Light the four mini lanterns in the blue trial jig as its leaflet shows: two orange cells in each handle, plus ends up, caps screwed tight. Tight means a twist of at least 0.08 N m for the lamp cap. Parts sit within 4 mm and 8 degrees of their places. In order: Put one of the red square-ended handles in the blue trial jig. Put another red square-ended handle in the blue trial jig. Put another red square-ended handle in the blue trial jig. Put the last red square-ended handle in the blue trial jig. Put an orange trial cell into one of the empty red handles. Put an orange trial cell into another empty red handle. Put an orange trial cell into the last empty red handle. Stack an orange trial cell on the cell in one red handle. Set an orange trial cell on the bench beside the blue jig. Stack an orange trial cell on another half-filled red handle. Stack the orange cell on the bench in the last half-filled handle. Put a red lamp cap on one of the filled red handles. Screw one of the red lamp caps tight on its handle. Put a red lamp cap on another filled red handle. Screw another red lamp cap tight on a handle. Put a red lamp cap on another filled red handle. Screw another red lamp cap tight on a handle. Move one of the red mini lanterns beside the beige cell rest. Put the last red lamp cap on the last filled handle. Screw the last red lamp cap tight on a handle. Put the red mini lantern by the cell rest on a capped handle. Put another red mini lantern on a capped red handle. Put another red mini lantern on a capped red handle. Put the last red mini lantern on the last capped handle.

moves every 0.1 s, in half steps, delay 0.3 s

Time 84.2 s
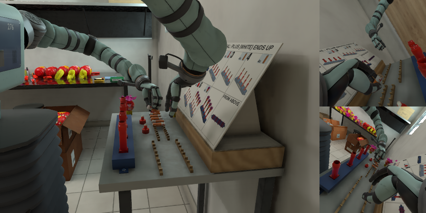C516 R507546392476597497489500599030t513518605i518560605m504561605e476468326 L493558445515580442431550551011t513474604i518451605m503450605e417504518

L454462498440454521500
L452468498438454521500
L450472496436454520500
L449480491434458520500e389616394
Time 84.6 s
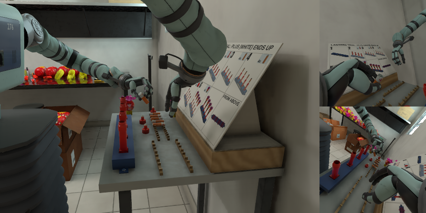C516 R507546392476597497489500599030t513518605i518560605m504561605e476468326 L484547445531554422413549499011t513474604i518451605m503450605e394520520

L449488489434460516500e393604370
L451498490441462513500
L457508488451470510500
L473518490469482505500t501496499
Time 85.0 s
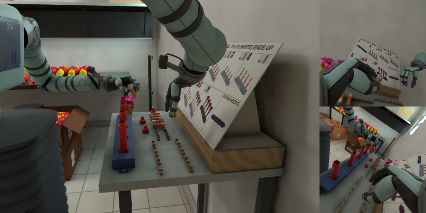C516 R507546392476597497489500599030t513518605i518560605m504561605e476468326 L474541444552521417415523453011t513474604i518451605m503450605e369545504

L486522495486492501500
L492514499
hold
L498498500
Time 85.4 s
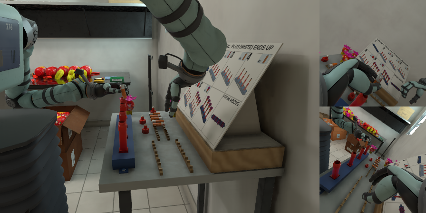C516 R507546391476597497489500599030t513518605i518560605m504561605e476468326 L466544442567499425425500433011t513474604i518451605m503450605e350558475

hold
L498494498
L498484498
L500476500
L508478497500504498500
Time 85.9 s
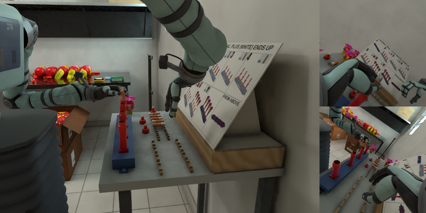C516 R507546392476597497489500599030t513518605i518560605m504561605e476468326 L466545442567499425425500433011t513474604i518451605m503450605e349558475

L523488494502512496500
L546502498510522499500
L560512505516528505500
L541504514521524516500
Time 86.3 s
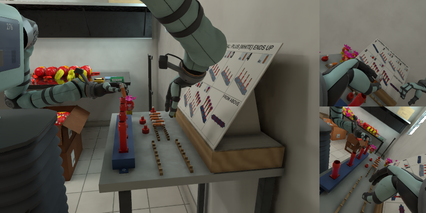C516 R507546391476597497489500599030t513518605i518560605m504561605e476468326 L467541442566499425425500434011t513474604i518451605m503450605e351558477

L505488512524520524500
L464480503526516526500m501502499
L438484495524512524500e500412570
L450500494517508516500e492446539
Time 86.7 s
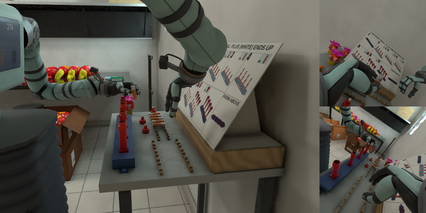C516 R508546392476597497489500599030t513518605i518560605m504561605e476468326 L477543442551510414414502449011t513474604i518451605m503450605e369550498

L474516496507504507500e493484511
L492514497e496498502
Le502498500
hold
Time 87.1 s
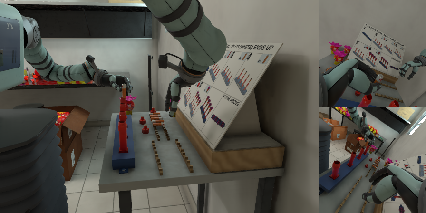C516 R507546392476597497489500599030t513518605i518560605m504561605e476468326 L468542442539532414410495457010t513474604i518451605m504451605e370534513

hold
hold
hold
L498500500502500500500
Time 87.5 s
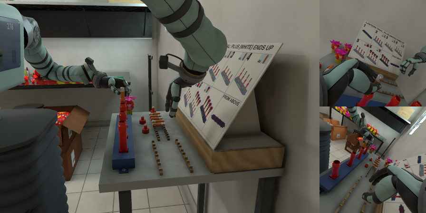C516 R507546392476597497489500599030t513518605i518560605m504561605e476468326 L467544442538533414410494458010t513474604i518451605m504451605e369534513

L496504500504500500500
L496508500504500500500
L498508498
L498506498
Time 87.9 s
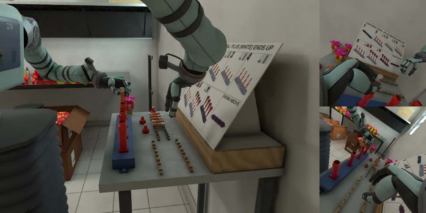C516 R507546392476597497489500599030t513518605i518560605m504561605e476468326 L467545442538534414410494458010t513474604i518451605m504451605e369533513

L498506498
L498508498
L498506500
hold
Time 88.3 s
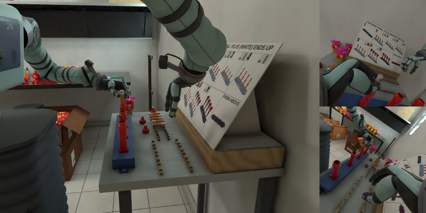C516 R507546392476597497489500599030t513518605i518560605m504561605e476468326 L466547443538535414410495458010t513474604i518451605m504451605e369534513

hold
Lt502496499m499500500
hold
L498498498
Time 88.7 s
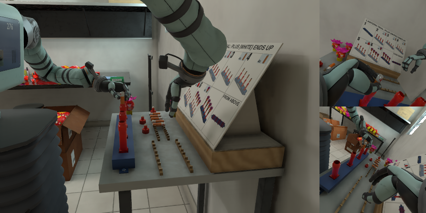C516 R507546392476597497489500599030t513518605i518560605m504561605e476468326 L467549443538535414410495458010t513474604i518451605m504451605e368535512

L498502498502500498500
L498504498504500500500t500497500
L498502498504500500500t500499500i500501500
L498496500t500501500i500499500m500499500
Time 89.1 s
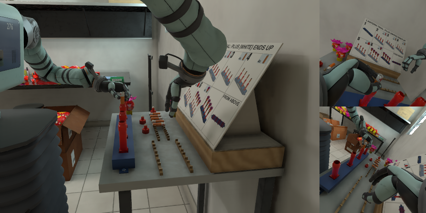C516 R507546392476597497489500599030t513518605i518560605m504561605e476468326 L467549443538535414410495458010t514473604i518450605m503451605e368535512

L496486504t500501500i500499500m500498500
L495480508502502500500t500502500i500498500m500497500
L501484510509508493500t500503500i500497500m500497500
L513488511519516486500t500503500i500495500m500495500
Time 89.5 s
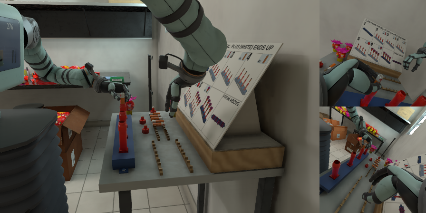C516 R507546392476597497489500599030t513518605i518560605m504561605e476468326 L466549443538537415410496458012t513474604i518450605m503451605e368535512

L531498511532528477500
L545508510543540468500m500496501
L551514513545548464500
L549516512545552466500
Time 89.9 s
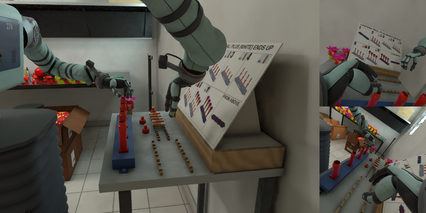C516 R507546392476597497489500599030t513518605i518560605m504561605e476468326 L468547445533543416406507467019t513477604i518446605m503446605e371528517

L545518514543552468500t499500500
L543520514541552471500
L541524514542556474500e598442483
L541526512544558476500
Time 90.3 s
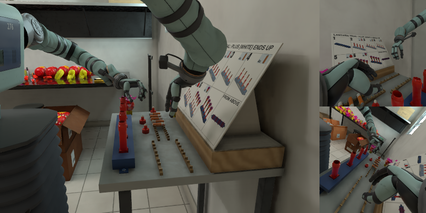C516 R507546392476597497489500599030t513518605i518560605m504561605e476468326 L479552448518564425408537509021t513478604i518444605m503443606e392511523

L541526510548560480500
L539520508550560482500
L536516505554558485500
L532514501556556485500
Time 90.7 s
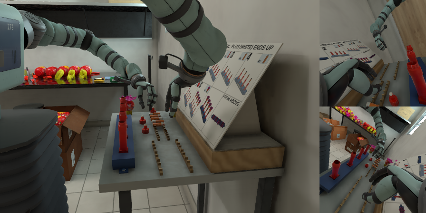C516 R507546392476597497489500599030t513518605i518560605m504561605e476468326 L488559452504583444431543559021t512478604i518444605m503443606e413499520

L526518498551550487500
L520524498547540490500
L510526497531524493500
L503524494514510495500
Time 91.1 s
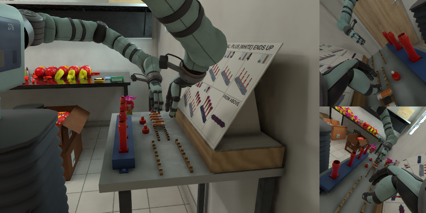C516 R507546392476597497489500599030t513518605i518560605m504561605e476468326 L496565455498598481470518594021t512478604i518444605m503443606e431491510

L498514496506504499500
hold
L498498498
hold
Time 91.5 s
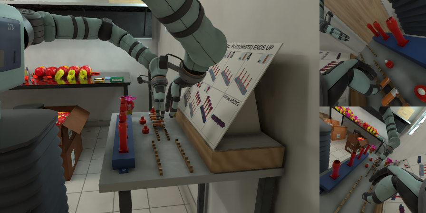C516 R507546391476597497489500599030t513518605i518560605m504561605e476468326 L499571456500600501486500599021t512478604i518444605m503443606e440488503

L498500498
L496510498
L496522498498498500500
L496528498
L496526498t500497500i500503500m501504500
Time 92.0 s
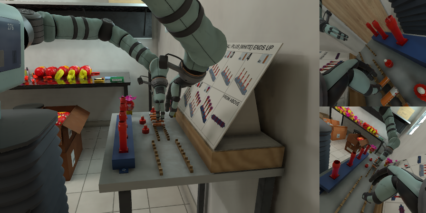C516 R507546392476597497489500599030t513518605i518560605m504561605e476468326 L499571456500600501486499599021t512478604i518444605m503443606e441489502

L498516498t500495500i500505500m501506500
L498508498i500505500m500506500
L498502498500500500500t500496500i500506500m500506500
Li500506500m500506500
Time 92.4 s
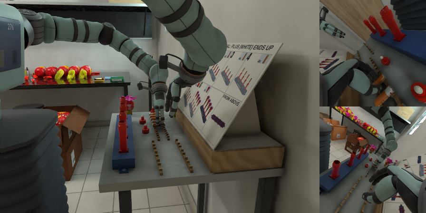C516 R507546392476597497489500599030t513518605i518560605m504561605e476468326 L499577455500600500485500599020t512477604i518445605m503444606e441493501

L498498500t500499499i500501499m500502499
Lt501495499i499502499
hold
hold
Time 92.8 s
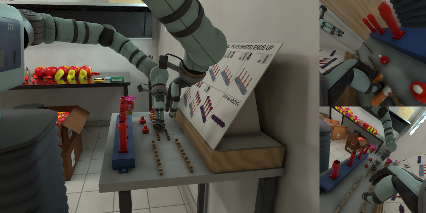C516 R507546392476597497489500599030t513518605i518560605m504561605e476468326 L499579455500600500485500599011t512474605i518450606m504450606e441494501

L498482500m500502499
L496468500498500496500
L492460501496500482500
L486458505491502465500
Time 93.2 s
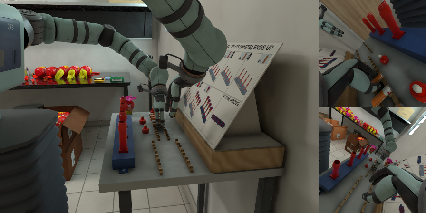C516 R507546392476597497489500599030t513518605i518560605m504561605e476468326 L499579455500600500485500599011t513473605i517450606m503450606e441494501

L475456506485506448500
L467454509482508436500
L457452512484510432500
L449450513488512433500t499496499
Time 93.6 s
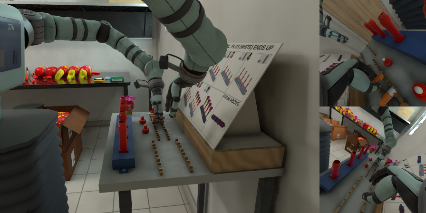C516 R507546391476597497489500599030t513518605i518560605m504561605e476468326 L498572456514599497486506599011t513473605i517450606m503450605e435490508

L445448513492514437500
L441446511493514441500
L439450511495512443500
L439454511497512442500
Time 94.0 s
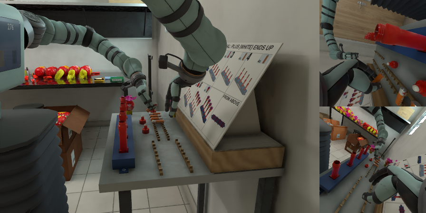C516 R507546392476597497489500599030t513518605i518560605m504561605e476468326 L489559458563576483503520598011t513473605i517450606m503450605e404498523

L437460512500512438500
L436466514502510436500
L438476515501508438500
L442490515503506444500
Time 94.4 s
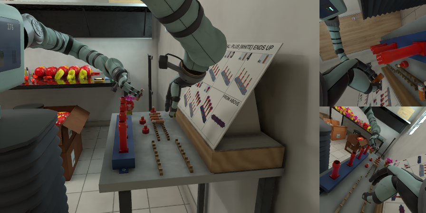C516 R507546392476597497489500599030t513518605i518560605m504561605e476468326 L478549460585547475519518597011t512473605i517450606m503450605e386505525

L459508510501502462500
L480520504500500482500
L492516501
hold
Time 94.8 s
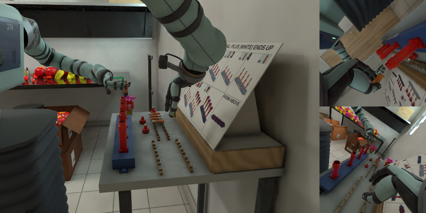C516 R507546392476597497489500599030t513518605i518560605m504561605e476468326 L465543463595507469530503595011t512473605i517450606m503450605e363519519

hold
hold
L498498498506500503500
L500498498509500507500
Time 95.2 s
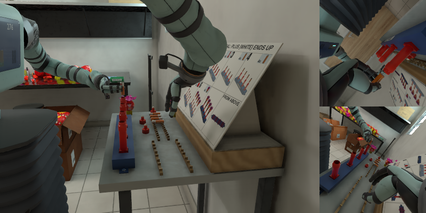C516 R507546392476597497489500599030t513518605i518560605m504561605e476468326 L462546464595499469531501595011t512473605i517450606m503450605e360524516

L500498498507500507500
L500500498506500505500
L498502498
L498506500
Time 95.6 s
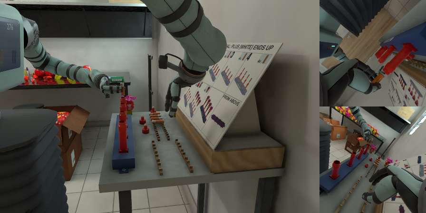C516 R507546392476597497489500599030t513518605i518560605m504561605e476468326 L462546464595503469531498595011t512473605i517450606m503450605e361522518

L498508500
L498506498
L498506498
L498506498
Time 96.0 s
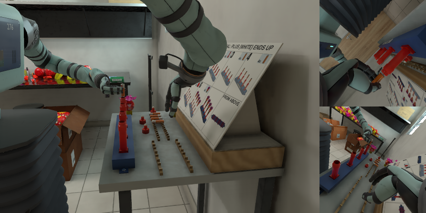C516 R507546392476597497489500599030t513518605i518560605m504561605e476468326 L463548464595505470531497595011t512473605i517450606m503450605e361520518

hold
hold
hold
L498500498
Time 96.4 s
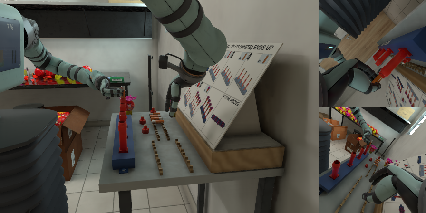C516 R507546392476597497489500599030t513518605i518560605m504561605e476468326 L463550464595505469531497595011t512473605i517450606m503450605e361522518

L496504498502500500500t499497499m500501500
Lt500499500i500501500m500501500
L496496500t500501500i500499500m500499500
L490488501t500501500i500498500m500499500
L488482501t500502500i500498500m500498500
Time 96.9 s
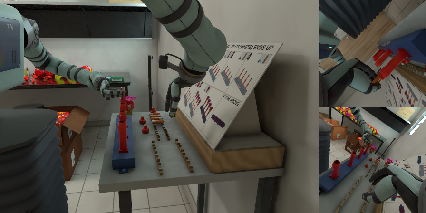C516 R507546392476597497489500599030t513518605i518560605m504561605e476468326 L462551464595506470531496595011t512473605i517450606m503450605e361522518

L498484500501500512500t500503500i500497500m500497500
L512490497502500526500t500504500i500495500m500495500
L533498491502500542500
L547504488501498554500t501501500
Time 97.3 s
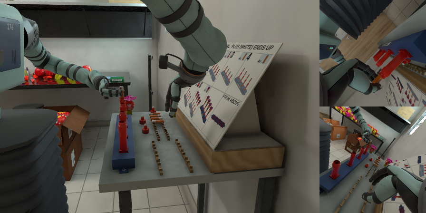C516 R507546392476597497489500599030t513518605i518560605m504561605e476468326 L461549465595506470531496595014t512475605i517448606m503449606e360520518

L555508491501494558500i500499500
L557512495501492558500
L556516497503490558500
L558518499505488559500
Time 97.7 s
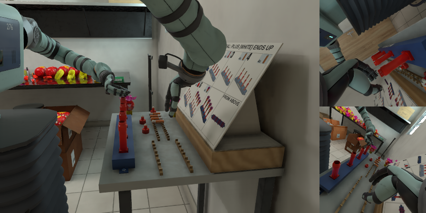C516 R507546392476597497489500599030t513518605i518560605m504561605e476468326 L468550463589534470530505595022t512478605i517443606m503444606e374508524

L562522500505486559500
L564524498507482561500
L560522497510480565500
L554520497514478568500
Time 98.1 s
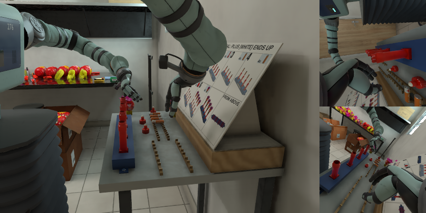C516 R507546392476597497489500599030t513518605i518560605m504561605e476468326 L482557464564574478516516597022t513478605i517443606m503444606e402497524

L543522494518478564500
L531524493519482556500i500501500
L516526495515488535500
L506526497509494517500
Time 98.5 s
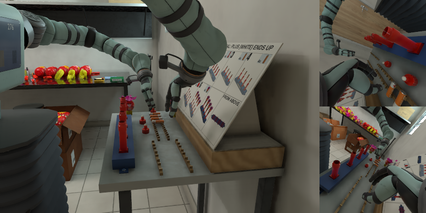C516 R507546392476597497489500599030t513518605i518560605m504561605e476468326 L493563464528595489496513599022t513478605i517443606m503444606e420495517

L500516498
hold
L496498498
hold
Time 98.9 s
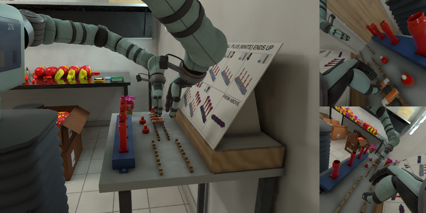C516 R507546391476597497489500599030t513518605i518560605m504561605e476468326 L497571464499600500484500599022t513478605i517444606m503444606e434496508

hold
hold
L498510498
L498522496
L498526496
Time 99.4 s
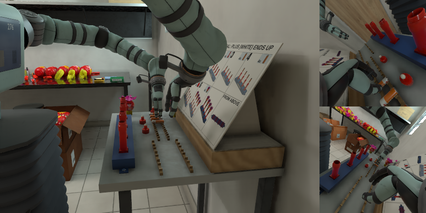C516 R507546392476597497489500599030t513518605i518560605m504561605e476468326 L497571464499600500485500599022t513478605i517444606m503444606e434496508

L498526498t500496500i500504500m500504500
L498518500t500494500i500507500m500506500
L498508500500500498500t500494500m500506500
L496502498t500494499i500507499m500506499
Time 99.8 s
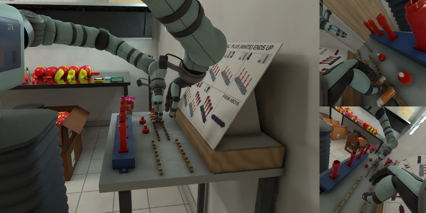C516 R507546392476597497489500599030t513518605i518560605m504561605e476468326 L497576464499600500485500599022t513478605i517444606m503444606e435499507

Lt500499499i500502499m500506499
L498498498t500495499i500504499m500502499
Lt500494498
Lm500500499
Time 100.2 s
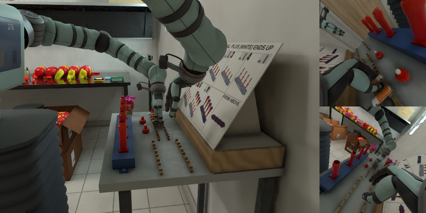C516 R507546392476597497489500599030t513518605i518560605m504561605e476468326 L497579464500600500485500599011t513474605i517450606m503449606e435501507

hold
L498496500
L498484498
L496468496498498500500
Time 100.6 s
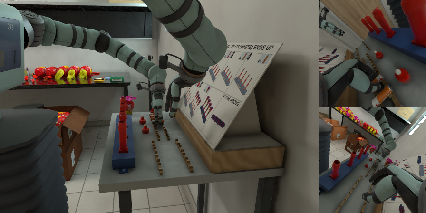C516 R507546392476597497489500599030t513518605i518560605m504561605e476468326 L497579464500600500485500599011t513473604i517450606m503449605e435501507

L489456483492494501500
L481450466482486502500
L473444447467472505500
L466444433453458510500
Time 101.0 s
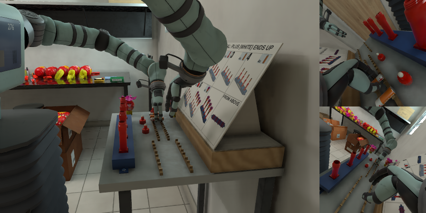C516 R507546392476597497489500599030t513518605i518560605m504561605e476468326 L497575463500600499483501599011t513473604i517450606m503449605e434499508

L467446425447452513500
L469448423444450515500
L471452419446450517500
L473454415446450517500
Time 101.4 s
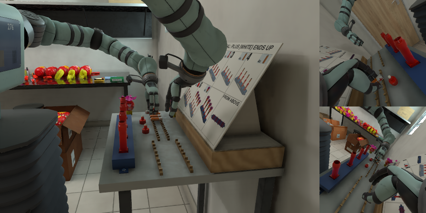C516 R507546392476597497489500599030t513518605i518560605m504561605e476468326 L491563449499596471459526588011t513473604i518450606m503449605e426498513

L474456413446452517500
L473458415448454519500
L473462419446454521500
L473468421444452523500e473618463
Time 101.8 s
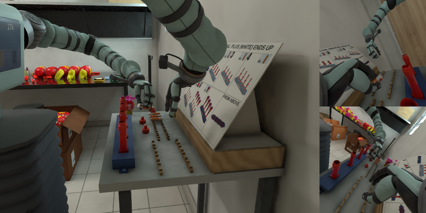C516 R507546392476597497489500599030t513518605i518560605m504561605e476468326 L486552430506577437427547550011t513473604i518450606m503449605e418504517

L472474427442452525500
L472478431440450525500
L471486437440450525500e430660383
L471492443438450523500t502495499i500505498m500502499e410648356
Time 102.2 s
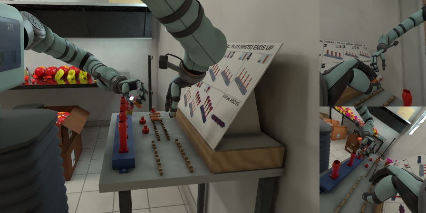C516 R507546392476597497489500599030t513518605i518560605m504561605e476468326 L481544412521549415410543502011t513473604i518450606m503449605e413523513

L472500449442454521500e386626331
L476510458448460517500e370592318
L484518473467474511500e394546360
L491522485485488507500
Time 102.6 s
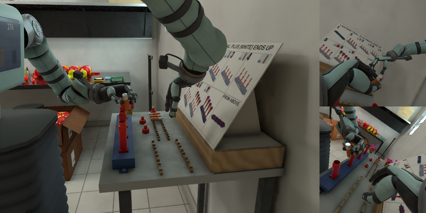C516 R507546392476597497489500599030t513518605i518560605m504561605e476468326 L476541399547514413412516455011t513473604i518451606m503449605e398555490

L497516494494496501500
L498504500498498500500
hold
hold
